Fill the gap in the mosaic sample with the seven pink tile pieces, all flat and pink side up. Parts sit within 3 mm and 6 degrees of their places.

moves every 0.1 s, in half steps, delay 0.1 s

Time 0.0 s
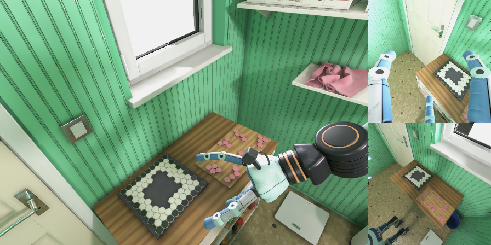C541 R509603305413549501520534592142t500418647i571541647m429541647e639538279

hold
B504501499
B515503498
B529505496
B542508495
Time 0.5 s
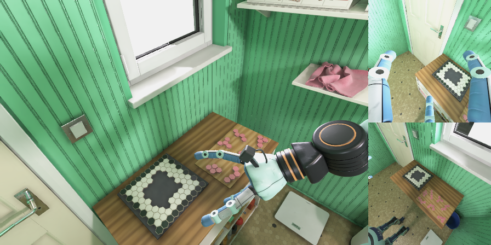C541 R505602309412548501520534592142t500418647i571541647m429541647e634538283

B551510494
B557511493
B558511492
B555510493
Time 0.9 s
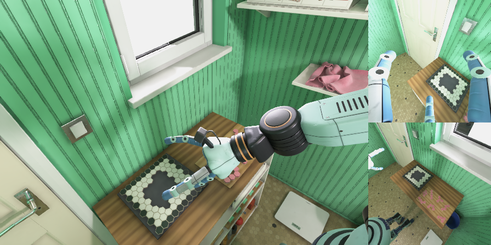C541 R484603324413549503522534591142t500418647i571541647m429541647e613538295

B547508494
B535506495
B523505497
B509502499
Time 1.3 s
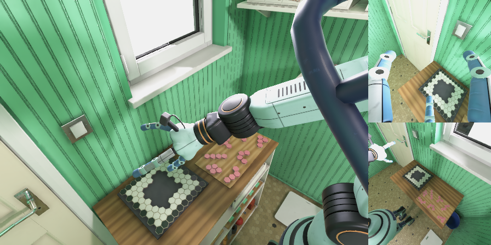C541 R469603336413549504524534591142t500418647i571541647m429541647e598538304

hold
hold
hold
hold
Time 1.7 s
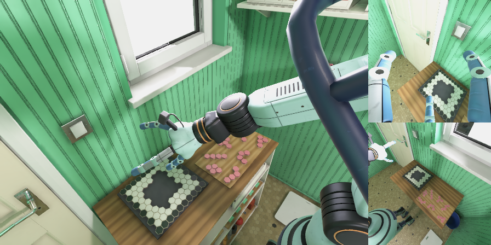C541 R470602335413549504523534591142t500418647i571541647m429541647e598538304

hold
hold
hold
hold
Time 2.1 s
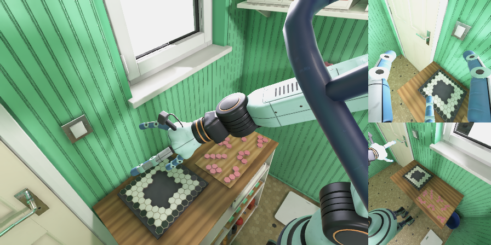C541 R470603335413549504524534591142t500418647i571541647m429541647e598538304

hold
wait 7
R504514511507496495500t500512500i490494500m510494500
R508530524516490490500
R513552542526482483500t500511499i491495499m509495499
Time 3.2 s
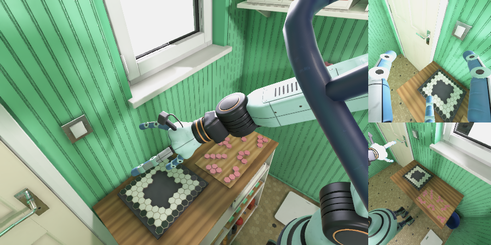C541 R470605337414551504522530593134t500425647i565538647m435538647e596538304

R520570556534474476500t500507499i491495499m509495499
R523580562534472472500t500506500i490495500m510495500
R525582563532472471500t500505500i490494500m510494500
R528580562530474470500t500506500i489494500m511494500
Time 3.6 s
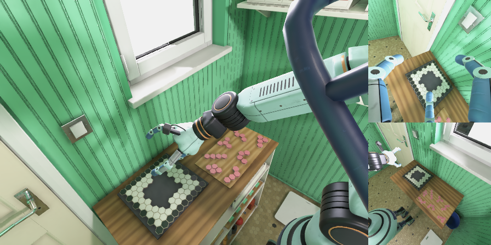C541 R475621349424565502506504600110t500435647i553531647m447531647e585538309

R530578559527474471500t500507500i490494500m510494500
R532580558523474471500t500508500i490494500m510494500
R535578557520474472500t500508500i490494496m510494496
R537576558518476471500t500509500i493496497m507496497
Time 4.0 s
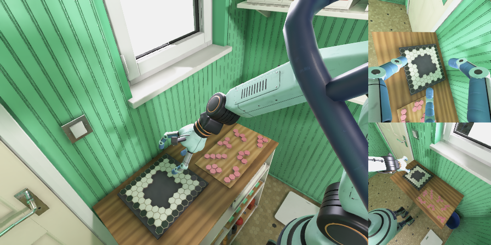C541 R482638362439579502484485598085t500444647i542524647m458524647e574541317

R538578556517476470500t500509500i495497496m505497496
R539578557516476472500t500510499
R542578556514476471500t500502500i495497499m505497499
R544576552511478472500t500512498i485491494m515491494
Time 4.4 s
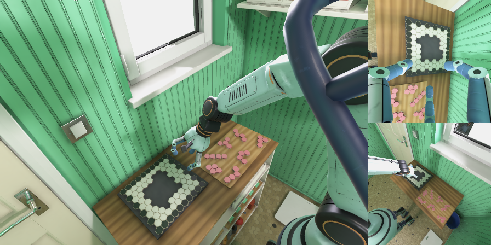C541 R491656375456590502462479590067t500455646i535520642m465520642e564545328

R546578553509478471500t500505498i498499500m502499500
R547576549507480472500t500513497i490494496m510494496
R549576550504480473500t500499497i508505502m492505502
R550576548501482474500
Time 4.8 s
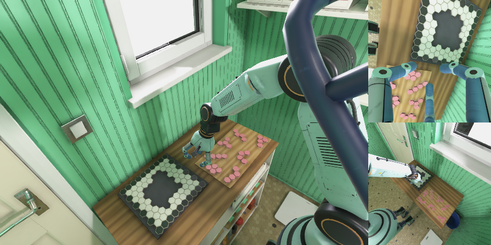C541 R501673387476597502444484581047t500465644i526515640m474515640e556553341

R552578545501484474500i509505502m491505502
R551578542499486475500
R550576539498488477500
R543564531497494483500
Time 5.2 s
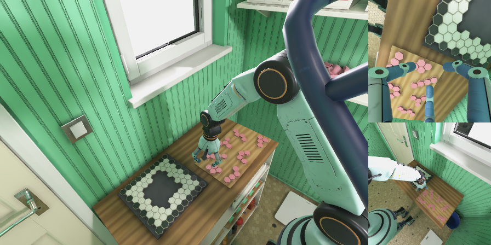C541 R513690397494600499432497573062t500461642i534520641m466520641e549564353

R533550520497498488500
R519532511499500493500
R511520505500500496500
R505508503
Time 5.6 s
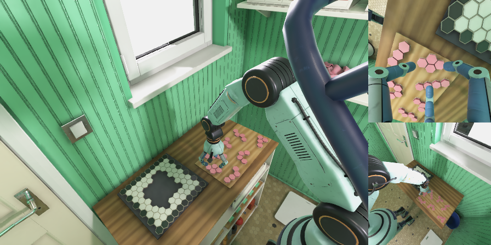C541 R519700401502600497431504572063t500460642i534520641m466520641e547570359

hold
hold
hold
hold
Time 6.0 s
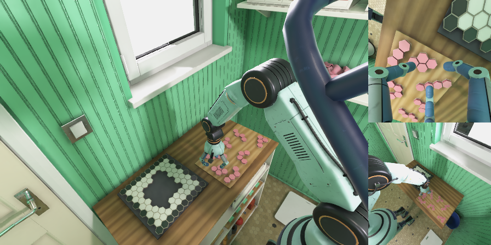C541 R520701401503600497430504572063t500460642i534520641m466520641e547570359

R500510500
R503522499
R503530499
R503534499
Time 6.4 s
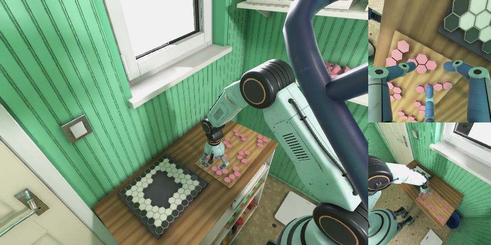C541 R520704401503600497430504572063t500460642i534520641m466520641e546573361

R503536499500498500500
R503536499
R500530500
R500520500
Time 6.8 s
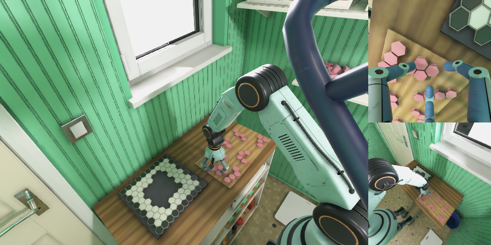C541 R521712401503600497430504571063t500460642i534520641m466520641e544577364

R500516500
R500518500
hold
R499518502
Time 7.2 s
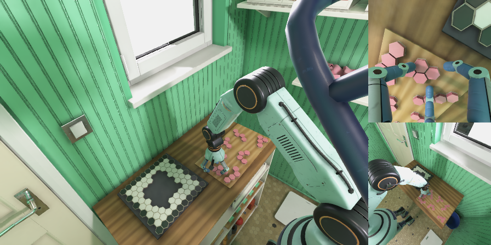C541 R521713401504600496430506571063t500461640i534520641m466520641e544578364

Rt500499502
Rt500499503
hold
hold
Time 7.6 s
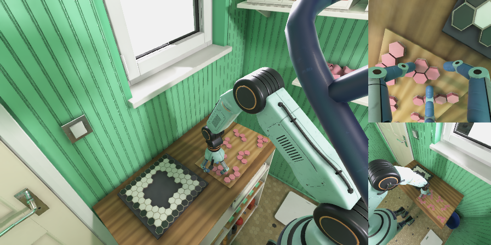C541 R521713401505600496430507571063t500461640i534520641m466520641e544578365

R500502500502496505500t500499503
R503486499502488505500
R508470497505470504500t500498502
R514460494503452504500t500500499
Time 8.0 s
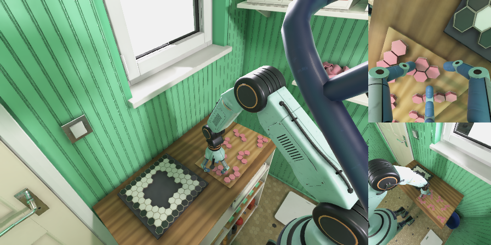C541 R522709401504600497422505563063t500459643i534520641m466520641e545575363

R515472492501444503500
R514488494500444500500
R516498494500444500500
R516504494500446500500
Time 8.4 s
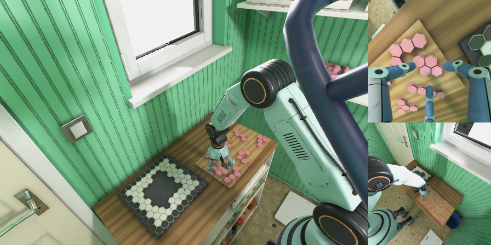C541 R525706399504600499403504524063t500460642i534520641m466520641e548571360

R513508495500456500500
R508510497500466500500
R505512498498478499500
R504510497500488500500
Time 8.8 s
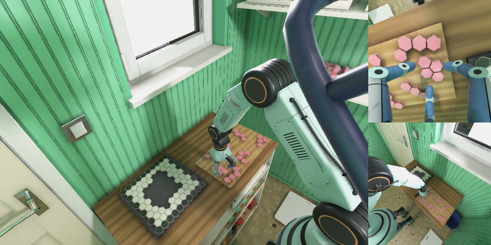C541 R527708398504600500400504497063t500460642i534520641m466520641e548571361

R503506499
hold
R500502500
hold
hold
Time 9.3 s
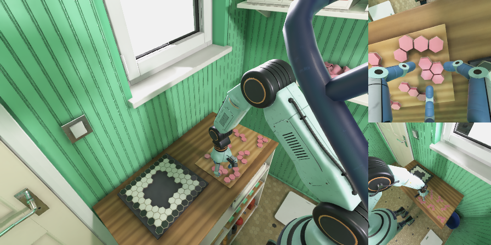C541 R527709398504600500400504495063t500460642i534520641m466520641e548572361

hold
R500508500
R502516501
R502522501
R500524500
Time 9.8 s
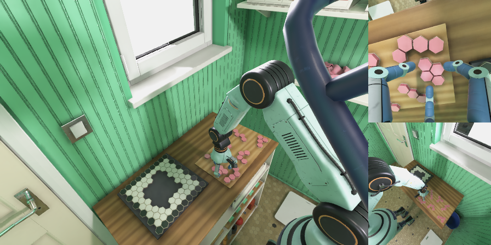C541 R528711398504600500400504495063t500460642i534520641m466520641e547574363

R500520500
R500514500
R501510498
R501510498i500501501m499501501
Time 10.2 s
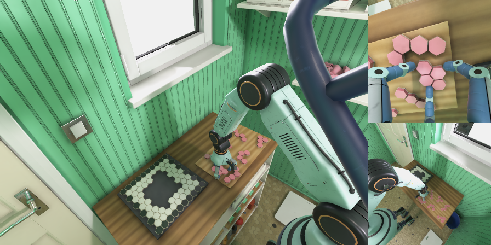C541 R527714399503600501400503495063t500460642i535519641m466519641e546575364

hold
Rm499501502
R500510500499500497500i500501502m499502502
hold
Rt500502498i495498495m505499495
Rt500506493m505498494
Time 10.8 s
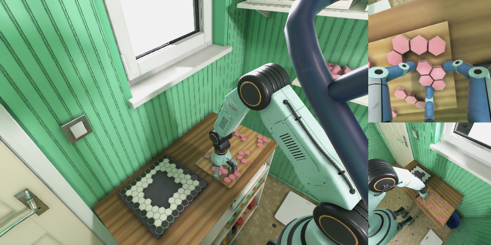C541 R527714398503600501400503495062t500460641i534519640m466519640e546575364

Ri495498495
Rt500504498i499500500m501499500
Rt500502503i495497501m505497501
Rt500505502i492495499m508495499
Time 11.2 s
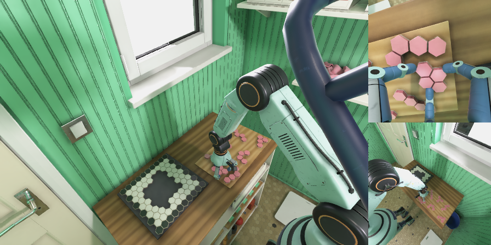C541 R527715398504600500400504495057t500463638i532518637m469518637e546576364

Ri491495499
hold
Rt500506499m508497498
hold
hold
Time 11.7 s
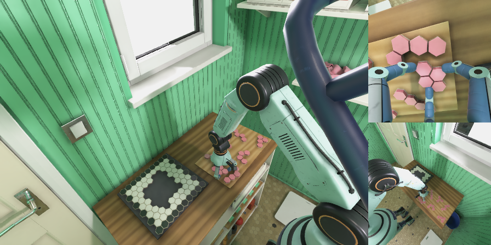C541 R527715398504600500400504495056t500463640i531517638m469517637e546576364

R500498500
R498492499
R487480498500506500500
R472468498500514500500
R439462497500530500500
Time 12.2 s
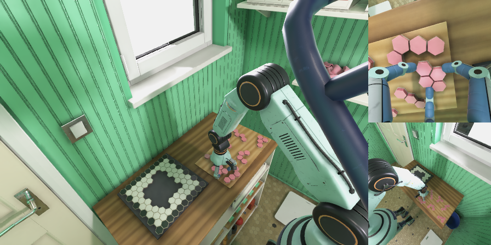C541 R526712398504600500400504498056t500463640i531517638m469518637e546574362

R411466495500546500500
R397478493500552500500
R393492491500554500500
R393498493500554500500
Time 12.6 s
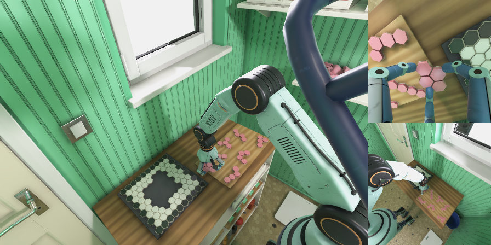C541 R506705397504600499405505532056t500463640i531517638m469518637e538576357

R390500494500556500500
R391500492500556500500
R393502493502556501500
R393502493502556501500
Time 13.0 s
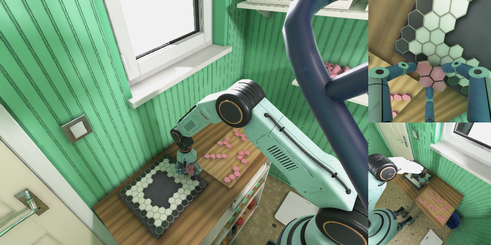C541 R482705395504600497427505568056t500463640i531517638m469518637e527586355

R393502493501554503500
R393500493501556503500
R397502493500554500500
R414508494500544500500
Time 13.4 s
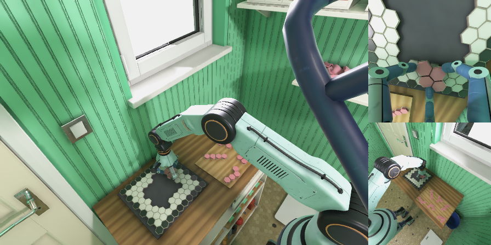C541 R458705393502600496462505592056t500463640i531517638m469518637e517602353

R437514497501532503500
R463514498501520503500
R485512499
R495508502502502501500
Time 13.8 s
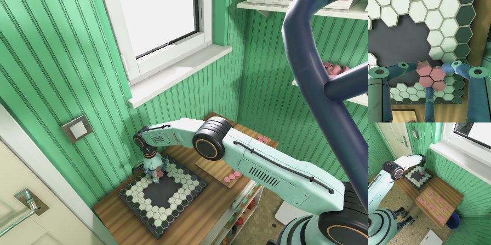C541 R446708392501600495483505598056t500463640i531517638m469518637e513612353

hold
R500500500
hold
hold
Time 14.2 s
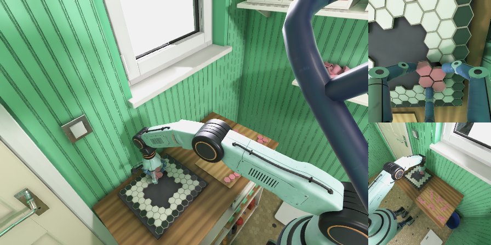C541 R446708392501600496483504598056t500463640i531517638m469518637e513612352

R501502498499500506500
R502506496501500512500
R504508495501500512500
R503510495500498509500
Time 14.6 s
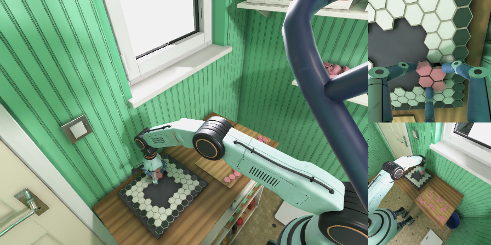C541 R446709391496600496483503598056t500463640i531517638m469518637e514608353

R502510496500498504500
R501510498501500503500
R500508500
R500506500
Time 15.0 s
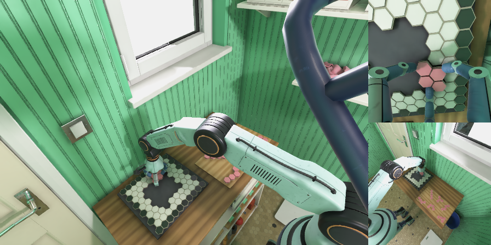C541 R446712391492600496482502598056t500463640i531517638m469518637e514607353

Rt500506498i491496497m507497499
hold
hold
hold
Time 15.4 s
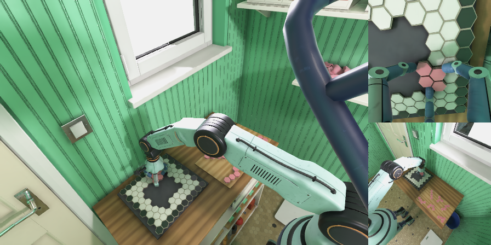C541 R446712391492600496482502598056t500463640i531518638m469518638e514607353

Rt500505499i494497498m506497498
R500500500t500501500i498499500m502499500
Rt500499501i501500501m499501501
Rt500498502i502501503m498502503
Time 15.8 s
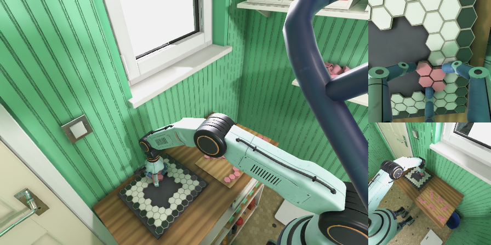C541 R446712391492600496482502598057t500462641i531518638m468518639e514607353

Rt500499502i502501503
Rm499501502
Ri502501502
Ri502502502
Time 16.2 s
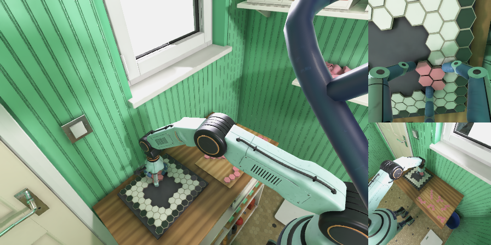C541 R446712391492600497482502598060t500461643i531518640m467519641e514607353

Rt500499500
R500502500i503502503
R500500500m500500501
R500498500i504502503
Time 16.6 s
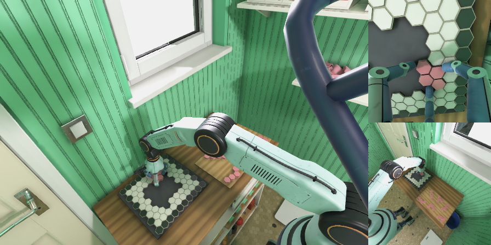C541 R446711391492600497482502598061t500460643i532518641m466519642e515606353

R500498500i504503502
hold
hold
Ri502501500
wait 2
R509486504498506499500t500505495i492495490m507496490
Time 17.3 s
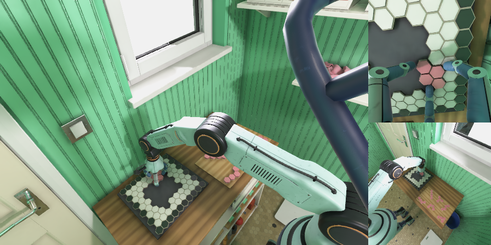C541 R446711391492600497482502598063t500460643i535520643m467519642e515606353

R524472509499512497500t500510490
R557470521501526498500t500509494i498499499m501500499
R585476532501540498500t500503499i497499501m502499501
R598486536502546496500t500497500i498499497m501499498
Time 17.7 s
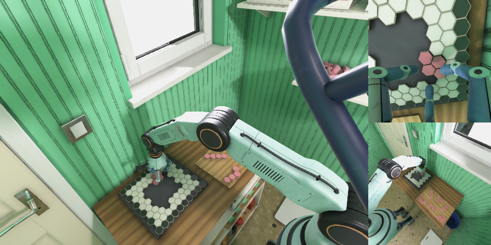C541 R455706394492600498497502600049t500469635i529517637m471517636e521595355

R602496538500548496500t500498498i498499495m502499496
R602498538500550496500t500502496i499500496m501500497
R600498537500548496500i500500499m500500499
R600500537500548496500
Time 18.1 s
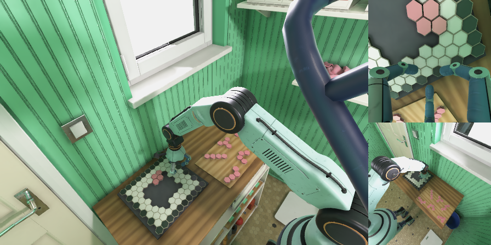C541 R478705403494600500534502594045t500468634i526515633m474515633e531585359

R604500539498550495500
R602500538498548495500
R600500537500546496500
R600500537500548496500
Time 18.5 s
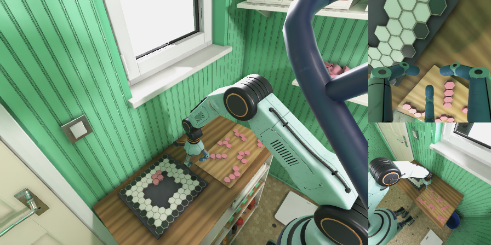C541 R500705411497600501566501575044t500470633i526515633m474515633e541580364

R596500535498546495500
R579506529497538496500
R559514521499528497500
R533518514499516497500
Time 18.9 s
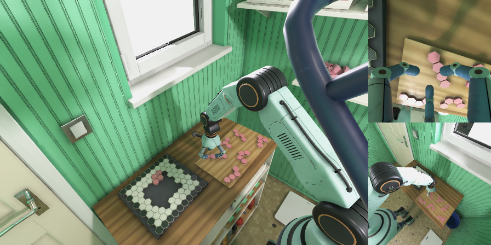C541 R520706419499600500586501551044t500470633i526515633m474515633e549579369

R514514507501506498500
R505510503501502498500
hold
hold
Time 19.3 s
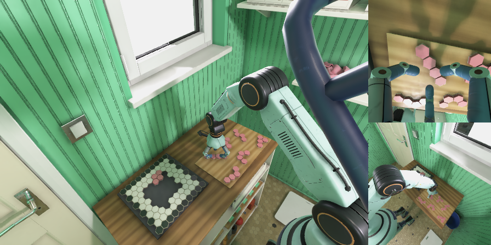C541 R523709420500600500589500546044t500470633i526515633m474515633e549581370

hold
hold
R500508500500502500500
R503516499500504500500
R503520499
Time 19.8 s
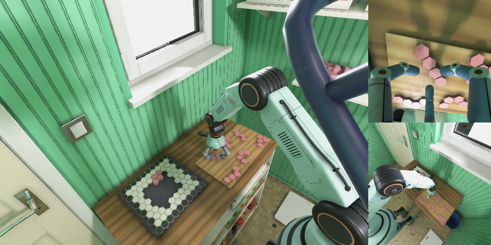C541 R523710420500600500589500545044t500470633i526515633m474515633e549582371

R500522500
R500520500
R500516500
R500508500
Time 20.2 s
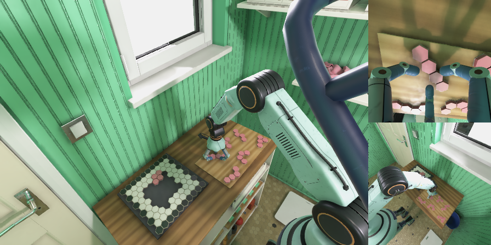C541 R523714420500600500590500545044t500470633i526515633m474515633e548585372

hold
hold
hold
Rt500502500i496497500m505497500
hold
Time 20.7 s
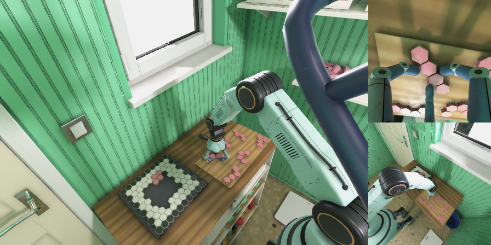C541 R523715420500600500590500545043t500470633i525515633m475515633e548585372

Rt500502500i496498500
Rt500506500i496498500m505497500
Ri496498500m505497500
Ri496498500m502499500
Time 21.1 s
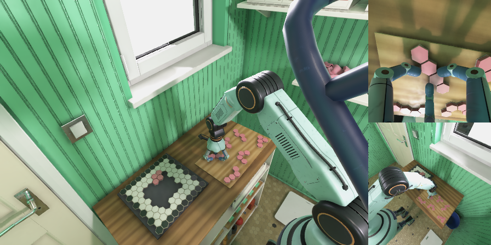C541 R523715420500600500590500545033t500475633i522512633m479511633e548585372

Rt500500499i497498498m503499498
Rt500502498i494497496m506497496
Rt500502497i493496495
Ri493497496
Rm507499496
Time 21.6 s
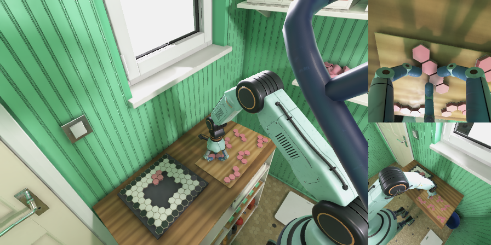C541 R523715420500600500590500545032t500475632i522512633m479510633e548585372

hold
hold
R498496499t500502499
R496488498
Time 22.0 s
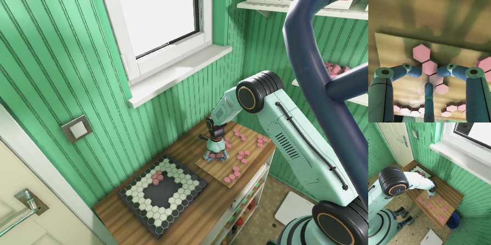C541 R523715420500600500590500545032t500475632i522512633m480510632e548585372

R493478492500496500500m507500497
R482470482500490500500
R460466463500480500500
R439466446500470500500
